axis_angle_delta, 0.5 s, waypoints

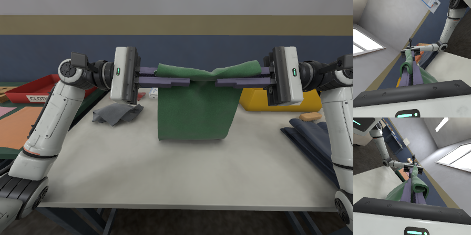R 468 -106 262, 4 100 -4, 69 0 72, 8. L 469 -19 262, -3 -100 -3, -69 4 -72, 6. Base. Head 0 36. Camera 153 1 370, 82 0 -58, 0 -100 0

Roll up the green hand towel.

right position: 0.4 -0.1 -0.2; rotation: 0.73 0.56 0.40 0.4; gripper: 0.8
left position: 0.4 0.0 -0.2; rotation: 0.48 0.88 0.05 0.3; gripper: 0.6
base: 0.0 0.0 0.1
head: 0.0 -0.1
